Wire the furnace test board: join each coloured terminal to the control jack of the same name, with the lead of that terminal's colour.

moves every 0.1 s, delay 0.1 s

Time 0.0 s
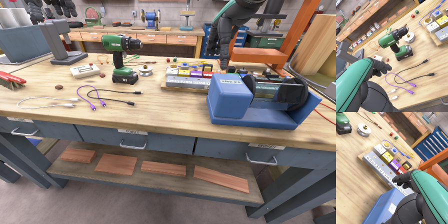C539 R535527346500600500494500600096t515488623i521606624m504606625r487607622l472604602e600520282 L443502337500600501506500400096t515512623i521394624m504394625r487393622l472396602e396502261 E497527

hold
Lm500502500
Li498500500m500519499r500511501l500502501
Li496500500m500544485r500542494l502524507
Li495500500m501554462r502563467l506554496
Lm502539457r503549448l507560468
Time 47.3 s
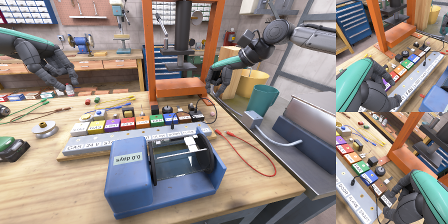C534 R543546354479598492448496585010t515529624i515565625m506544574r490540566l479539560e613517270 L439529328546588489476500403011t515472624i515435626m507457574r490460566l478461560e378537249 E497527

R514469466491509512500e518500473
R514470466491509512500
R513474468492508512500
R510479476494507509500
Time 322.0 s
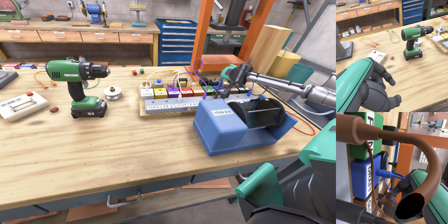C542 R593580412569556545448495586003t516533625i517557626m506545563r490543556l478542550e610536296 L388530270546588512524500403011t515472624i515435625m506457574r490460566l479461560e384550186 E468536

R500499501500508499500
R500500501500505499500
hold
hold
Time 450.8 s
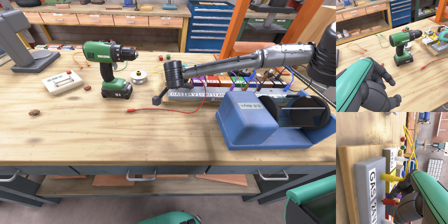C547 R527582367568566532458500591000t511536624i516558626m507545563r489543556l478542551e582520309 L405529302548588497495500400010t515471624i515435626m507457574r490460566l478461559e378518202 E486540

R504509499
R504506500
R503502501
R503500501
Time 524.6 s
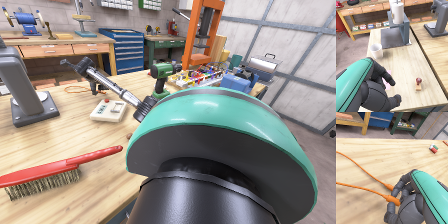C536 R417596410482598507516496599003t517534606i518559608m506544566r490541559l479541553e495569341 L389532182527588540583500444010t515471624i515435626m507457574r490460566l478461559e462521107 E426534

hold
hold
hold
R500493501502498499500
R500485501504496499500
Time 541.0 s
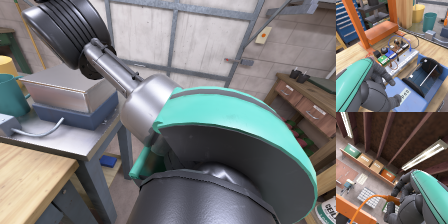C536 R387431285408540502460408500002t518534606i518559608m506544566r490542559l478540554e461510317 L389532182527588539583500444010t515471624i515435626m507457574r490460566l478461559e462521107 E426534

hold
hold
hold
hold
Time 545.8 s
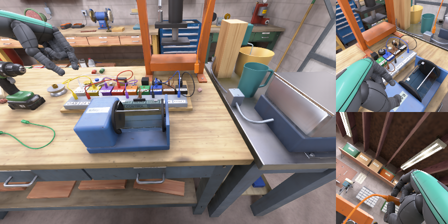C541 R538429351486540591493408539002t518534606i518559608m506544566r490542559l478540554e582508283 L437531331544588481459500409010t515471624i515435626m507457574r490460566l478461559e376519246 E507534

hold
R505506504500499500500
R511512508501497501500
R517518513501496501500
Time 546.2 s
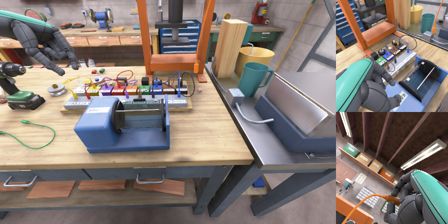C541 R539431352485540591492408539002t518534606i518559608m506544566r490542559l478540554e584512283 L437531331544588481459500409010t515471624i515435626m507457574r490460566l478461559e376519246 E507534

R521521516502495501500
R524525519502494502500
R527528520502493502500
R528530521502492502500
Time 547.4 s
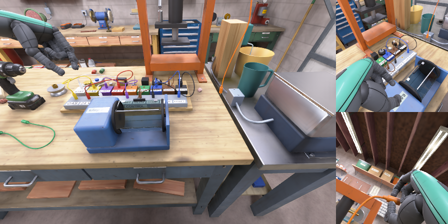C541 R571467378456529585490405528002t517535605i518558609m506545563r490543557l478541552e597543279 L437531331544588481459500409010t515471624i515435626m507457574r490460566l478461559e376519246 E507534

R518537514499494500500t501506498
R507539502497496499500
R496539491494498498500t501505498i501495497m500500499
R487535482492501497500
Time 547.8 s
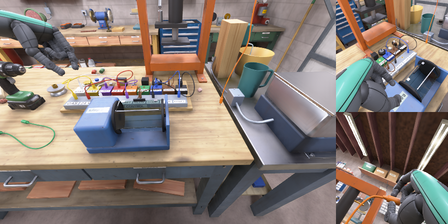C541 R577484381450532580487405530002t517535605i518558609m506545563r490543556l478541551e598551277 L437531331544588480459500409010t515471624i515435626m507457574r490460566l478461559e376519246 E507534

R481532477492502496500
R478530475492502495500t501506497i501494497
R477531475491502496500
R478531475491502496500
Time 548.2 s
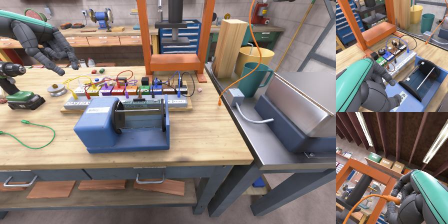C541 R569498372455544577483410541002t517535605i518558609m506545562r490543556l478541551e606561267 L437531331544588481459500409010t515471624i515435626m507457574r490460566l478461559e376519246 E507534

R478530476491502496500
R478530476491502496500
R478531476490502496500
R478530476490502496500
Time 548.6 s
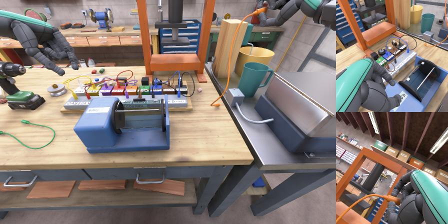C541 R560513361460556572480418553002t518535605i518558609m506545562r490543556l478541551e610566258 L437531331544588480459500409010t515471624i515435626m507457574r490460566l478461559e376519246 E507534

R478530476491502496500
R479530476492502496500
R480528477492502497500
R482524481492501497500
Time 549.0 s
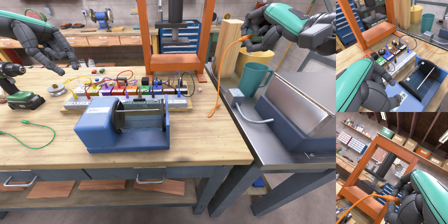C541 R551526350466567566478426564002t518535605i518558609m506545562r490543556l478541551e611569253 L437531331544588480459500409010t515471624i515435626m507457574r490460566l478461559e376519246 E507534

R485521484493501497500
R489516487495501498500
R492512491496501499500t501504499i501495498
R496506495t501502500i501497499m500500501
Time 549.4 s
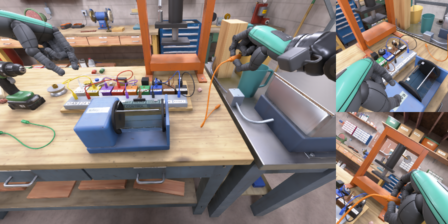C541 R545535344470574560477433571002t518535605i518558609m506545562r490543556l478541551e611571251 L437531331544588480459500409010t515471624i515435626m507457574r490460566l478461559e376519246 E507534

Ri501497498m500499503r500499501l501500501
Rr500499502l501500502
Rm500499503r500499502l501499502
hold
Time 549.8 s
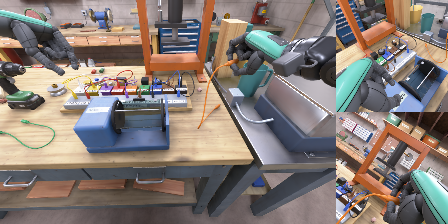C541 R545536343470575559477434572002t518534606i519558608m506544565r490542558l478541553e611571251 L437531331544588481459500409010t515471624i515435626m507457574r490460566l478461559e376519246 E507534

hold
R501506499497499499500
R503513499494498498500
R505520498492497497500
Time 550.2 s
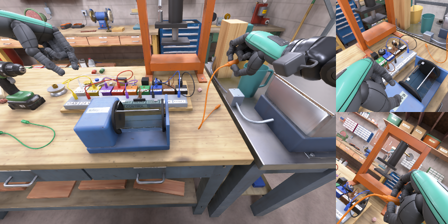C541 R545538343471577557476436573002t518534606i519558608m506544567r490542559l479540553e612571250 L437531331544588481459500409010t515471624i515435626m507457574r490460566l478461559e376519246 E507534

R507525497490496496500
R508529497488496495500
R508532497487496494500
R508533497486496494500
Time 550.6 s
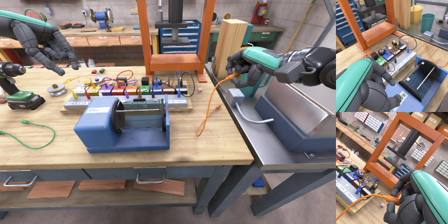C541 R548550341473586543468450581002t518534606i519558608m506544567r490542559l479540553e614569248 L437531331544588481459500409010t515471624i515435626m507457574r490460566l478461559e376519246 E507534

R509533497486496494500
R508533497487496494500t501504498i500497499r500500501
R508533497487495493500l500500501
R508533497487495493500
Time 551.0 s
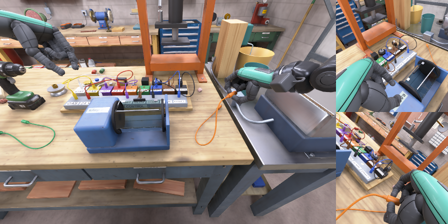C541 R552565339479595523459471586002t518534606i518558609m506544567r490542559l479540553e615568248 L437531331544588481459500409010t515471624i515435626m507457574r490460566l478461559e376519246 E507534

R508533497487496493500
R509534497488496493500
R509534499489496494500
R510533501492497495500
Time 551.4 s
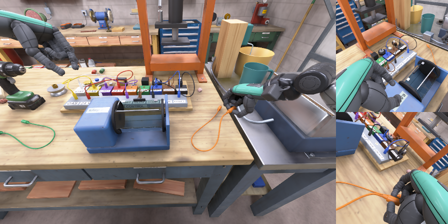C541 R556580337489599503451492587002t518534606i518559609m506544567r490542560l478540554e614568249 L437531331544588481459500409010t515471624i515435626m507457574r490460566l478461559e376519246 E507534

R510531502495498496500
R510528503
R509524504499500499500
R508520504
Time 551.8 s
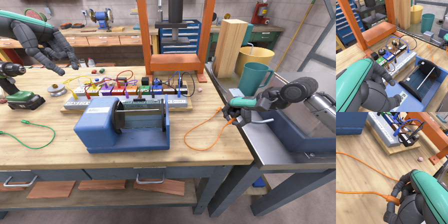C541 R560592338493600496449500586002t518534606i518559609m506544567r490542560l478540554e613570248 L437531331544588481459500409010t515471624i515435626m507457574r490460566l478461559e376519246 E507534

R506515504
R503508502
hold
hold
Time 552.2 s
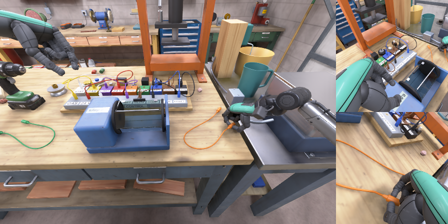C541 R562599339493600496449500586002t518534606i518559609m506544567r490542560l478540554e613571247 L437531331544588481459500409010t515471624i515435626m507457574r490460566l478461559e376519246 E507534

R500499500
R500500500
R500503500
R500507500
R500508500
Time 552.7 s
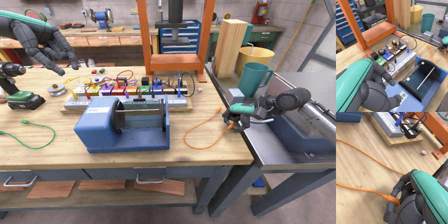C541 R562599339493600496449500586002t518534606i518559609m506544567r490542560l478540554e613572247 L437531331544588481459500409010t515471624i515435626m507457574r490460566l478461559e376519246 E507534

R500508500t500502499
R500505499t500501500i500499500
Rt500499500i500501500
Rt500499500i500502500
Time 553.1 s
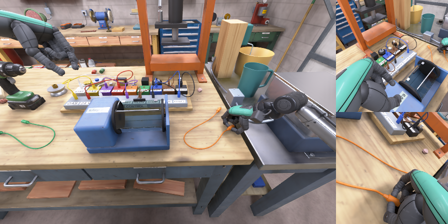C541 R563602340493600496449500586002t518534606i518559608m506544567r490542560l478540554e613572246 L437531331544588481459500409010t515471624i515435626m507457574r490460566l478461559e376519246 E507534

Rt500498500i500502500
Rt500497501i499503501
Rt500494501i499507501m500500501r500500501l500500501
Ri499508501m500500504r500500502l500500502
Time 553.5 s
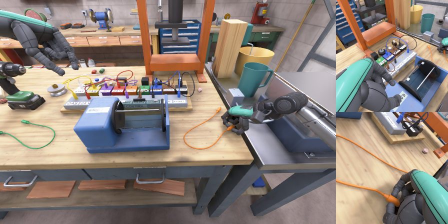C541 R563602340493600496449500586005t518532606i518560607m506544567r490542560l478540554e613572246 L437531331544588481459500409010t515471624i515435626m507457574r490460566l478461559e376519246 E507534

Rt499496501i499507501m500500506l500500503
Rt499497500m500500505r500500502l500500502
Rm500500503r500500502l500500502
Rt499501500i499500500m500500502r500499504l501499503
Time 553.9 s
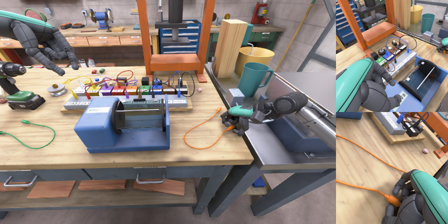C541 R562602340493600496449500586013t518527606i517566607m506543573r490542562l478540557e613572246 L437531331544588481459500409010t515471624i515435626m507457574r490460566l478461559e376519246 E507534

R500500500t500504499i500497499m499500500r500499502l501499501
R500491500t500507498i501494498m500500497r500500498l501500498
R500480500
R497468497m500500497r500500497l501500497
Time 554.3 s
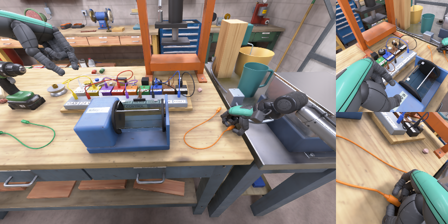C541 R562599339493600496449500586007t517531605i518562606m506543571r490541563l479540557e613571247 L437531331544588480459500409010t515471624i515435626m507457574r490460566l478461559e376519246 E507534

R494461494t500497502i499504502m500500502r500499503l500500502
R492458492i499504502l500500502
R490460490r500499503l500500503
R491468491m500500502r500500502
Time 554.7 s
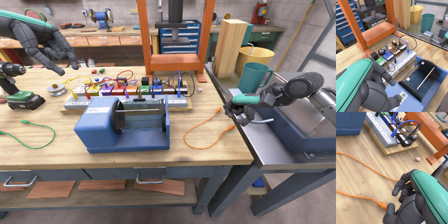C541 R560583337494600496449500586009t517530606i518565607m506543572r490540565l479540558e614567251 L437531331544588481459500409010t515471624i515435626m507457574r490460566l478461559e376519246 E507534

R494477494t500499500
R497488497
R499496499
hold
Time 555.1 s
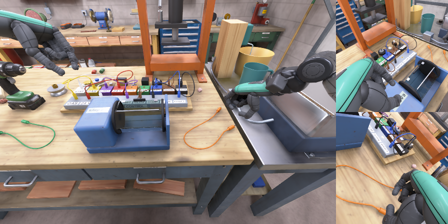C541 R558575334494600496449500586010t517529606i517565608m506543574r491540566l479539559e614565253 L437531331544588481459500409010t515471624i515435626m507457574r490460566l478461559e376519246 E507534

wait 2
Rt500497504i499504506
Rt501489513i498516515
Rt500474518i496531516
Rt499467512i499533508
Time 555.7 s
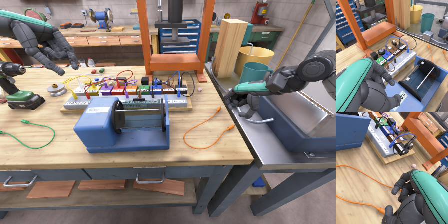C541 R558575334493600496449500586018t518525612i516572616m506543574r491540566l479539559e614565253 L437531331544588481459500409010t515471624i515435626m507457574r490460566l478461559e376519246 E507534

Rt500474503
Rt498486498i502508498
hold
Rt498497500i500501500
